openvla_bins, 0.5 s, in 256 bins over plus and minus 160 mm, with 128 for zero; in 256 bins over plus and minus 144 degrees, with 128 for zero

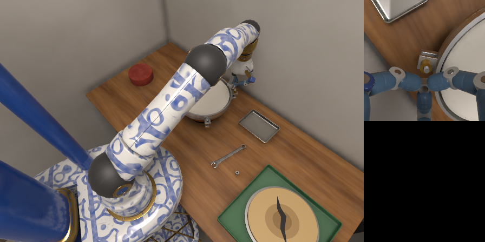R 232 -155 945, 6 55 83, -96 -18 19, 9, tips 0 -12 131, 11 6 131, -11 6 132. Base. Camera 1642, -7 -55 -83

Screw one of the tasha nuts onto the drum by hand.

127 134 137 128 128 128 0 128 128 128 128 128 128 128 128 128 128 128 128
